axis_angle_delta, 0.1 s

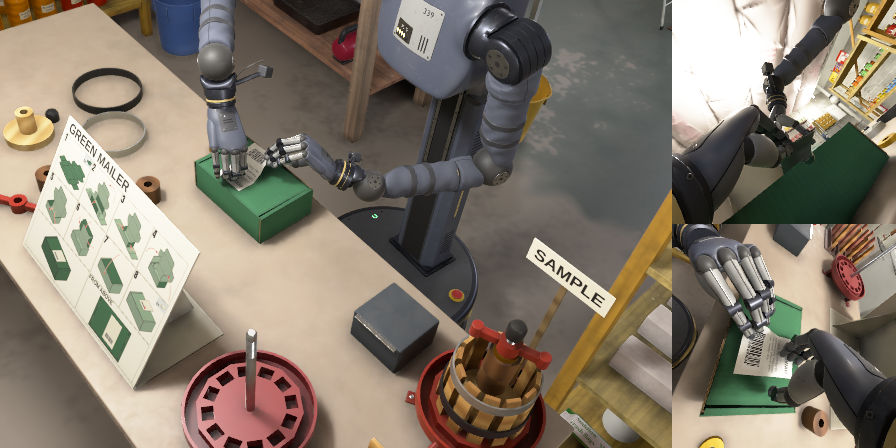R 542 -67 97, -3 -21 -98, 24 95 -21, 51, tips 15 14 125, 21 80 126, 4 81 126, -12 81 122, -27 82 109. L 468 -25 108, 79 -55 -28, -12 32 -94, 0, tips 14 -42 124, 20 -52 126, 4 -53 125, -12 -48 122, -28 -50 110. Base. Camera 1146 917 1140, -47 -50 -73, -79 61 10

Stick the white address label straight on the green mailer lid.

right position: 0.1 0.0 -0.5; gripper: 5.2; index: 0.0 0.1 0.0; middle: 0.0 0.0 0.0; ring: 0.0 -0.1 0.0; little: 0.0 0.0 0.0
left position: 0.0 0.0 0.0; thumb: 0.1 -2.0 -0.9; index: 0.0 1.4 -0.6; middle: 0.1 0.7 -0.4; ring: 0.0 0.0 0.0; little: 0.0 0.0 0.0
